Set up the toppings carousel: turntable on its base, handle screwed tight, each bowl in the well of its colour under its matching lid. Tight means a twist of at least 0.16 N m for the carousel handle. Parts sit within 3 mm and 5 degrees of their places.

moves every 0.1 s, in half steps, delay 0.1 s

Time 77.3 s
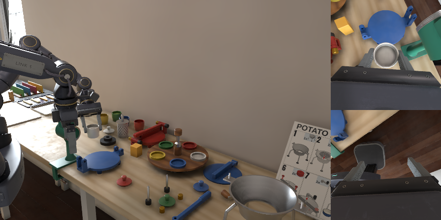C520 R427613475500600500540500408110e363526438 L423643580531576443412500452059e340554621

L543438518500464500500
L541444519501464498500
L540452518501462498500
L541458516500462500500
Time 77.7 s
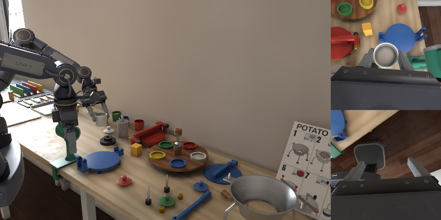C520 R427613475500600500540500408110e363526438 L432632583543577452426500433059e338548616

L538464517500464500500
L540466518500464500500
L537468518500462500500
L536472517500464500500
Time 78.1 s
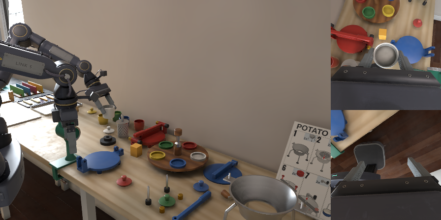C520 R427613475500600500540500408110e363526438 L442623587556577468451500413059e340541607

L536478517501464498500
L534480518501462498500
L533482517500462500500
L531484516500464500500
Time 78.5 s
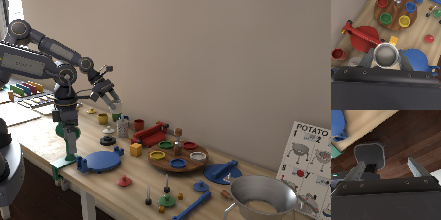C520 R427613475500600500540500408110e363526438 L449619591562577483473500404059e343537600

L531486516500464500500
L530488517500462500500
L528490516500462500500
L526492516500464500500
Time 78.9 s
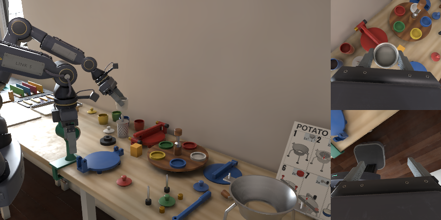C520 R427613475500600500540500408110e363526438 L457617595564577502504500400059e352534585

L526492516501464498500
L524492515501464498500
L522494514500462500500
L521496515500462500500
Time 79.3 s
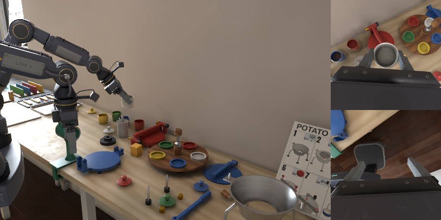C520 R427613475500600500540500408110e363526438 L463615598561577519530500405059e360535570

L521496515500464500500
L520496514500464500500
L517496514500462500500
L515496513501462498500
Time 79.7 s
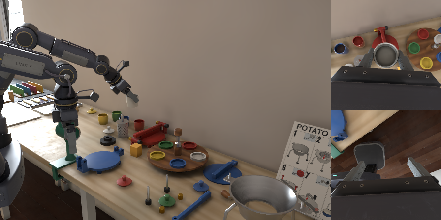C520 R427613475500600500540500408110e363526438 L468615602553577535555500417059e368540558

L515498513501464498500
L514498512500464500500
L512498510500464500500
L509498511501464498500
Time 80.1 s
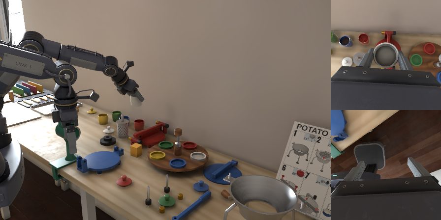C520 R427613475500600500540500408110e363526438 L472615604541577549576500435059e377549550

L507498511501464498500
L506498508500466500500
L505498507500472500500
L502498507500480500500
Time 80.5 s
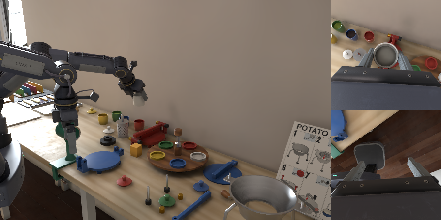C520 R427613474500600500540500408110e363526438 L474615606528577558590500457059e384559549

L500498503498488499500
hold
hold
hold
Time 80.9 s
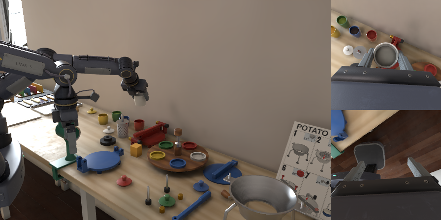C520 R427613474500600500540500408110e363526438 L474615606524577560593500464059e386561549

hold
L496496502
L495496503
hold
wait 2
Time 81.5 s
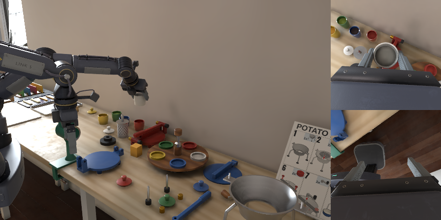C520 R427613475500600500540500408110e363526438 L474615607524577560593500464059e385561549

B501498500
B504491500
B509481500
B514471500
B517463500
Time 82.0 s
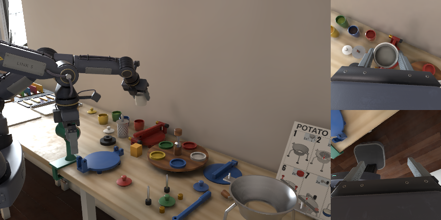C520 R431613471500600500540500408110e370526433 L478615603524577559593499463059e392561544

B521455500
B524450500
B526444500
B527441500
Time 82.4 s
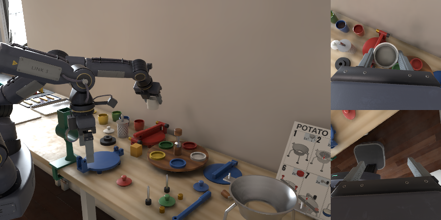C520 R446613458500600500540500408110e382526422 L493615590524577560593500463059e404561533

B529438500
B529439500
B528440500
L496498502 B526444500
